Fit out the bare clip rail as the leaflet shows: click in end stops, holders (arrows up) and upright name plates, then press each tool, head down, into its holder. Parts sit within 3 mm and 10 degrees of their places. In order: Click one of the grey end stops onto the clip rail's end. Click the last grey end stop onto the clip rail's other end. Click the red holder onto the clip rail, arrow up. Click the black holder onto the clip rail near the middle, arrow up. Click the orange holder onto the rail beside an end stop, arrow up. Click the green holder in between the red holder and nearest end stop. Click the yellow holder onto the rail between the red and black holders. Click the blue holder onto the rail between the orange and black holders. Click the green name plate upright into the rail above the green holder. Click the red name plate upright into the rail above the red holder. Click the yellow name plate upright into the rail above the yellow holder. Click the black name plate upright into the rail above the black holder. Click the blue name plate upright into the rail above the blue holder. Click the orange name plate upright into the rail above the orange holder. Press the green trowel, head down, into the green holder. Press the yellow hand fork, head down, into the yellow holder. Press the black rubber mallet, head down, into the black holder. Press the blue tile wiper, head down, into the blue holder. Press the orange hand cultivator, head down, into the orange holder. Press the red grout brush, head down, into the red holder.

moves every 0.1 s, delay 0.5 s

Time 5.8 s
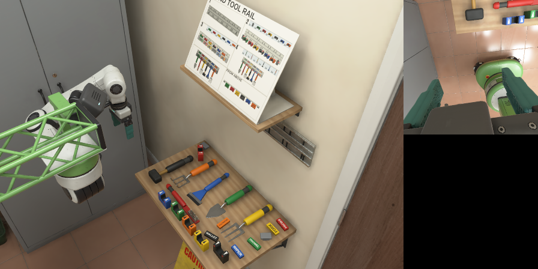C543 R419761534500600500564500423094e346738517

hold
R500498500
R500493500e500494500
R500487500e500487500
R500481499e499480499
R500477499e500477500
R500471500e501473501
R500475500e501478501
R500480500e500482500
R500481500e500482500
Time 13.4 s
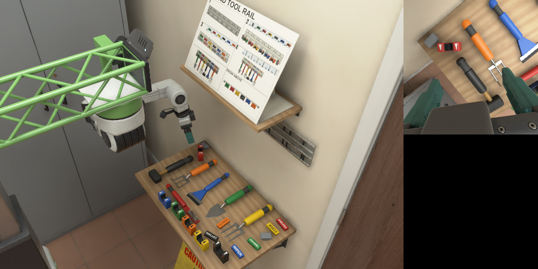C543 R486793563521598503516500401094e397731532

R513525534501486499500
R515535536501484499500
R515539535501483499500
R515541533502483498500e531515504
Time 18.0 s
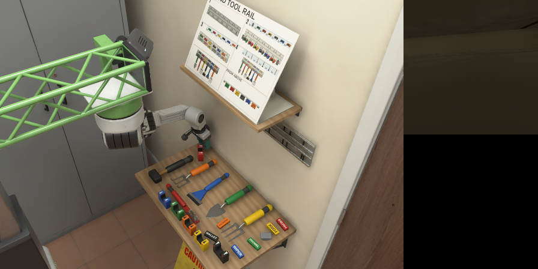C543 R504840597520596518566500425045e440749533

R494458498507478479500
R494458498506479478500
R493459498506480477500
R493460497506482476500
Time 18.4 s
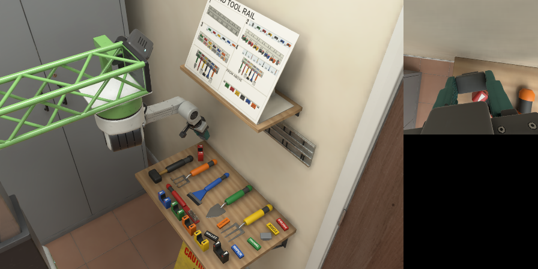C543 R501820596531588535584492446045e416750529

R493460497505483475500e495527458
R493460497504484475500
R493459497504485474500
R494459497504487473500
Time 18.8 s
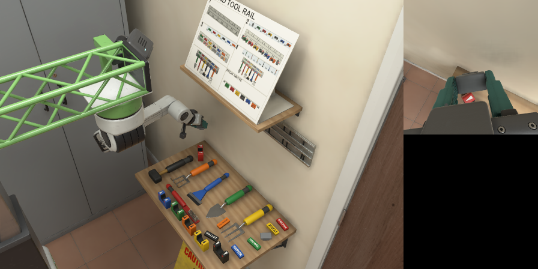C543 R499805595542575551590471468045e407756519

R493458497503488472500
R493457498503490471500e515517469
R494456498503491471500e515513475
R496456498503493470500e516511480
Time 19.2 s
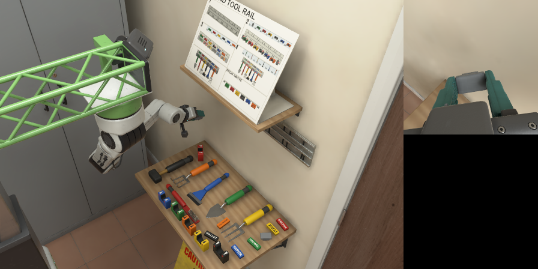C543 R496788594551554567580441487045e404768501

R498454499502495470500
R504454504502496470500
R511457509503498471500
R516472512502499478500
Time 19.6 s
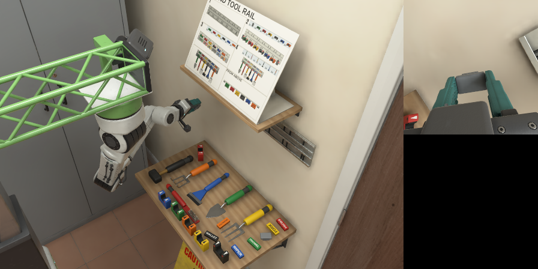C543 R493770593556529577551414495045e410777486

R516486512502499487500
R512496508501500495500
R506500503
hold
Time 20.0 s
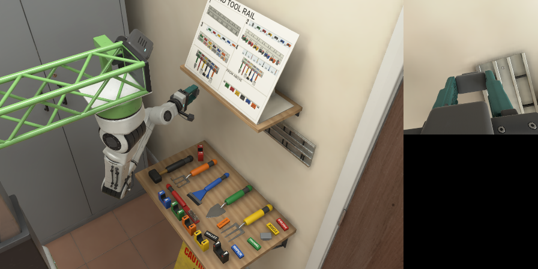C543 R493751593557503582510401496045e418781480

hold
hold
R501500501
R503501502
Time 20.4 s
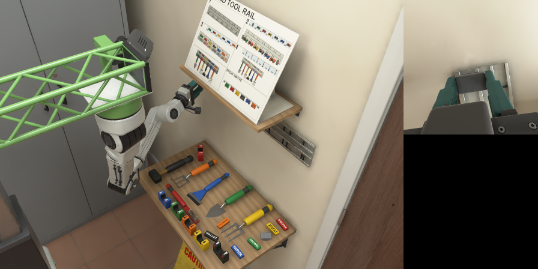C543 R498745597556492582493400495045e422781485

R504501503
R505501503500501500500
R505501503
R504501503500501499500
R505501503
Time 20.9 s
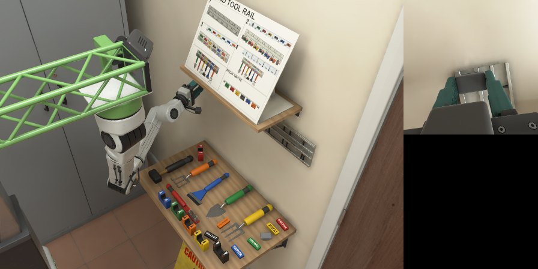C543 R499745597557492582493400495045e422781485

R505501503
R505500503
R505500503
R503501501
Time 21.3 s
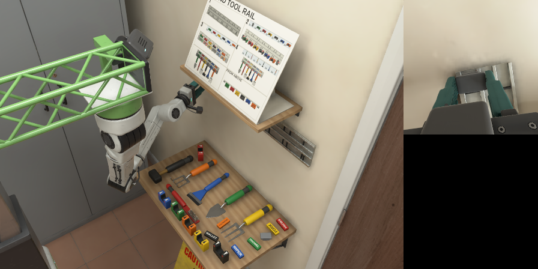C543 R501746599557492582493400495045e422780487

R503503498
R502502498499502502500
R502501500497506505500
R502501502495508506500
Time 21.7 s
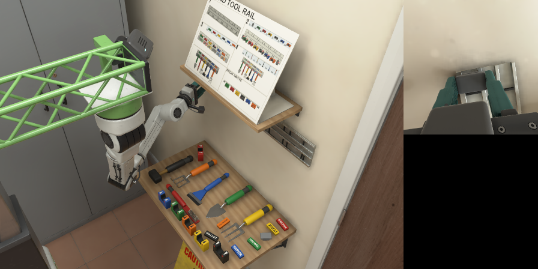C543 R503746600558492581493400495045e423779489

R502500503496505505500
R502500502498503503500e491493510
hold
hold
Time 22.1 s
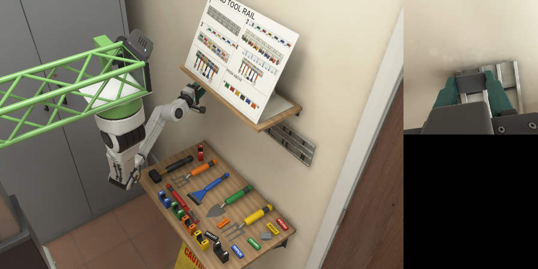C543 R504747600558492581493400495045e423779490

hold
R504500503
R506500505
R508500506
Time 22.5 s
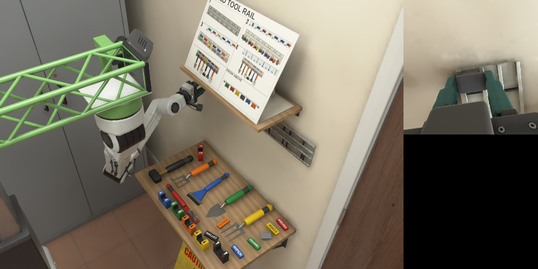C543 R504746601565500576500400500045e417775496

R509500507
hold
hold
R505500503
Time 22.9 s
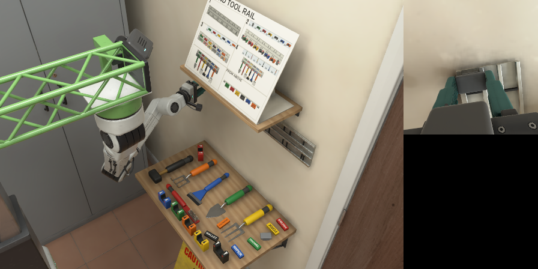C543 R504746601565500576500400500045e416775496

R502500501
R502500500
hold
hold
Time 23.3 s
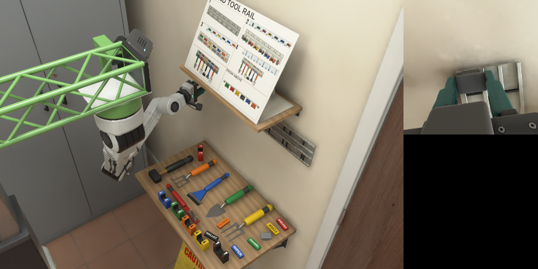C543 R505746601565500576500400500045e416775497

R504500502500502500500
R505500504500504500500
R507500506
R509500507
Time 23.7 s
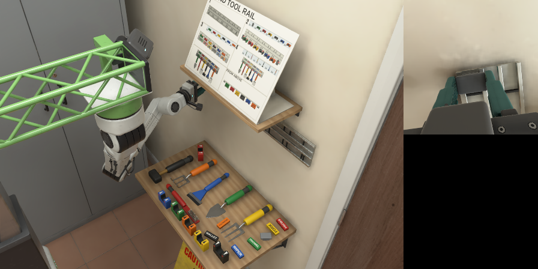C543 R505746601565500576500400500045e416775497

R510500507
hold
R509500505500498499500
R509500505500496499500
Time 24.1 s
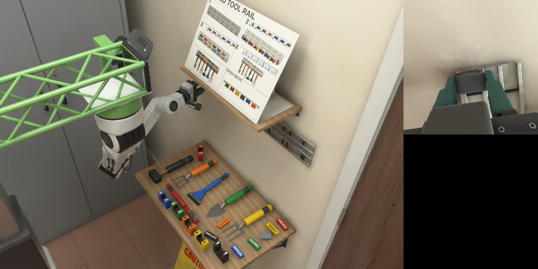C543 R505746602568500573500400500045e413773499

R510500505500495500500
R509500505501495500500
hold
R508500504
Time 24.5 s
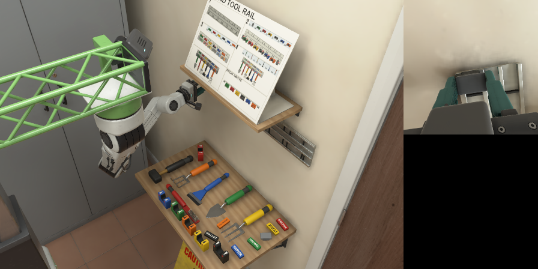C543 R505746602568500574500400500045e413772500

R505500501500501499500
R501500499500503499500
R500500498
hold
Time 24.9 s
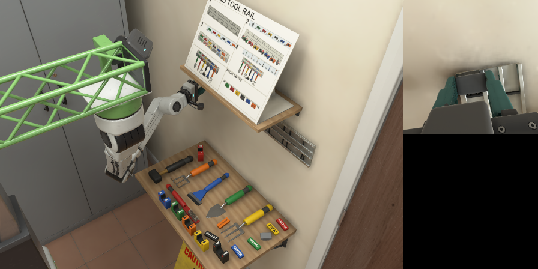C543 R505746602563501578500400500045e419776496

hold
hold
hold
hold
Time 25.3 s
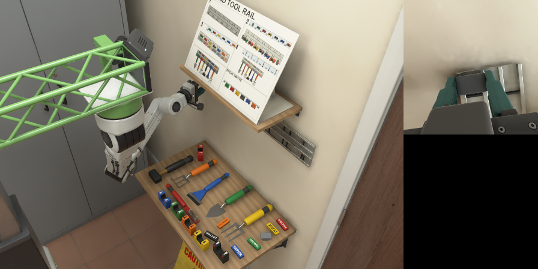C543 R505747602564500577500400500045e419776496

R499500500
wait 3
R491500493e491500493
R482502485500500501500e489504482
R476510475498498506500e500513465
R477518468496496512500e516520453
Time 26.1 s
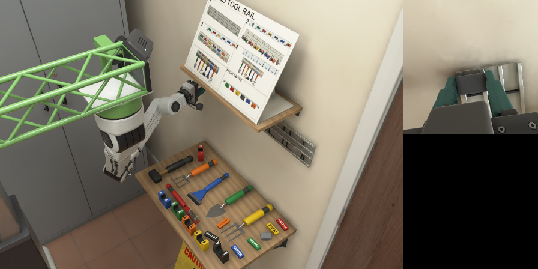C543 R505747602565500576500400500045e418775497

R485526467494494515500e528520452
R494531470493494516500e519512464
R502534473493494517500e505505476
R504536474492494518500
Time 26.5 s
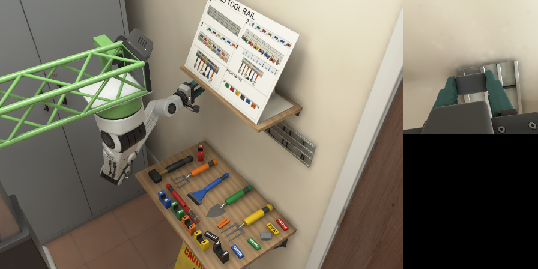C543 R498748596564503577503400501045e415778489

R506538474491495518500
R506537475491495518500
R506536477491496518500
R507536478491496518500
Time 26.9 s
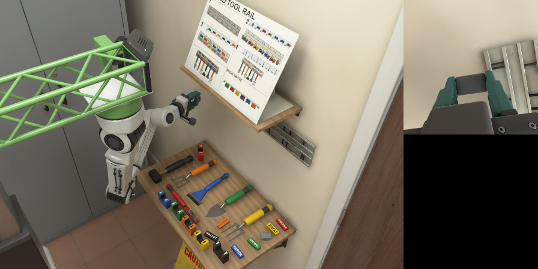C543 R495759585556520581521403509045e422783475

R508536478490496518500e515503498
R508536478490497518500e520504498
R508536479489498518500
R508536480489498517500
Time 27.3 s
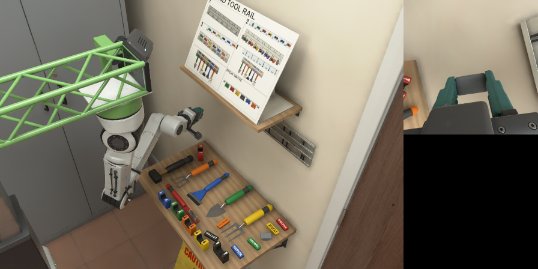C543 R497774574542541581544413521045e420783470

R509536480489498517500
R508537480489498517500
R508538480488499516500
R508538480487499516500
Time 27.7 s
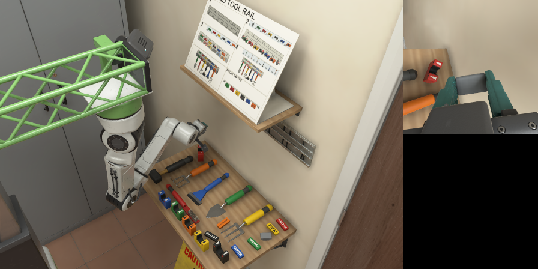C543 R500790565525560576564431534045e424784469

R508539481487499516500
R507541482487500515500
R506544484486500515500
R505546486486500514500e537495495
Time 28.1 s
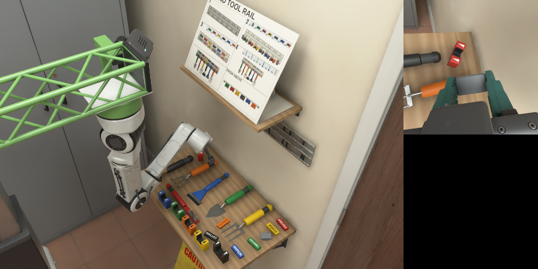C543 R503805557506575566577455545045e434785469

R504539490490500510500e527495499
R500528496495500506500e514497501
R500515498497500502500
R500506500499500500500
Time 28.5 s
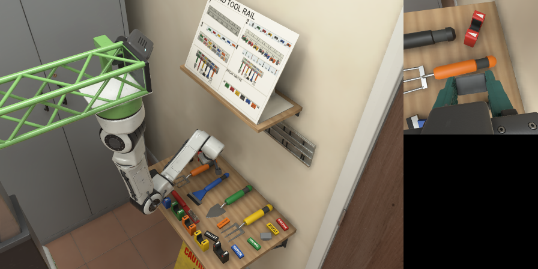C543 R506823549487585551584482551045e447786466

hold
hold
hold
hold
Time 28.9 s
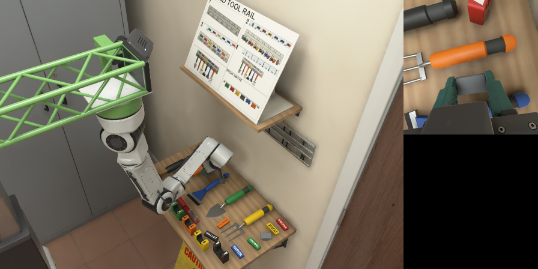C543 R507837546475588540585501552045e459784465

hold
R500499500
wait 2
R500506500
R501512500
R501513500
R500511500
R500508500
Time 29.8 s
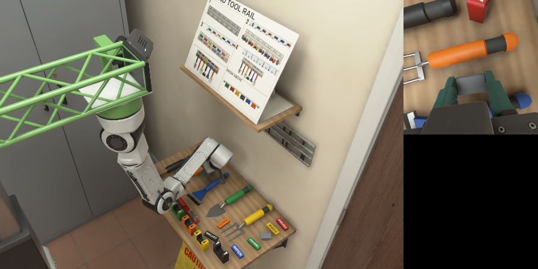C543 R507838546475588540585500552045e459784465

R500504500
R500502500
hold
hold
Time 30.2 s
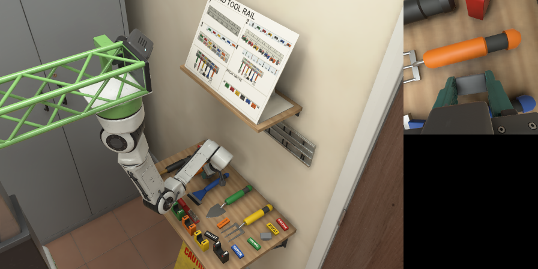C543 R507842546475588540585500552045e460784464

R500500500
hold
hold
hold
R500500500500500500515
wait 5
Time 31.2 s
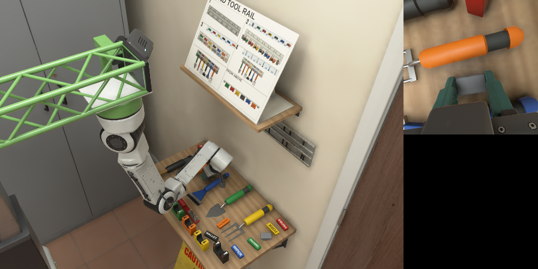C543 R507844546475588540585500552045e460784464

R501496498
R504487494499500500500
R505480493496500498500
R503480496491500494500
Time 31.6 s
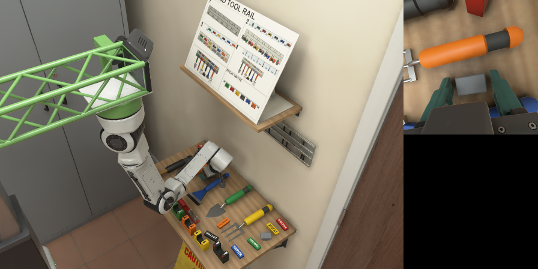C543 R507844546475588540585500552060e460784464

R500482500486500490500
R499484502484500489500
R499484503483500489500
R499484503483500489500e529491505
R499487502485500490500e531489505
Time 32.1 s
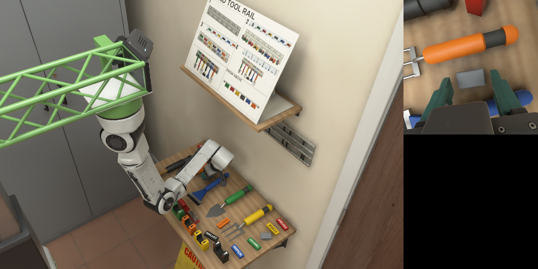C543 R509839544476590538585501552060e460784464

R499494501490500494500
R499500501494500497500
hold
hold
